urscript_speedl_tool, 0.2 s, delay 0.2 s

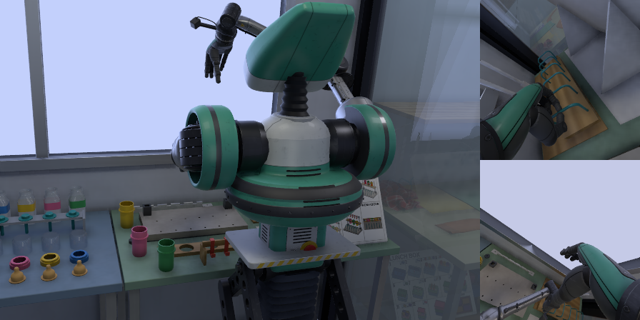R -74 211 1519, 0 100 0, -33 0 95, 96, tips 15 -12 123, 21 106 124, 4 106 125, -13 107 122, -28 104 102. L 124 633 1602, 0 100 1, -94 1 -33, 0, tips 18 -37 106, 19 -53 108, 7 -45 63, -10 -43 56, -22 -42 51. Base. Camera 724, 2 31 95, 100 -6 0

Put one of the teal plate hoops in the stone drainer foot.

speedl(in_tool([0.000, 0.000, 0.000, 0.00, 0.00, 0.00]), a=5) # right
rq_move(0) # right
set_thumb([0.000, 0.000, 0.000]) # right
set_index([0.000, 0.000, 0.000]) # right
set_middle([0.000, 0.000, 0.000]) # right
set_ring([0.000, 0.000, 0.000]) # right
set_little([0.000, 0.000, 0.000]) # right
speedl(in_tool([0.000, 0.001, -0.089, 0.00, 0.00, 0.00]), a=5) # left
rq_move(255) # left
set_thumb([0.000, 0.000, 0.000]) # left
set_index([0.000, 0.000, 0.000]) # left
set_middle([0.000, 0.000, 0.000]) # left
set_ring([0.000, 0.000, 0.000]) # left
set_little([0.000, 0.000, 0.000]) # left
set_base([0.000, 0.000, 0.00])
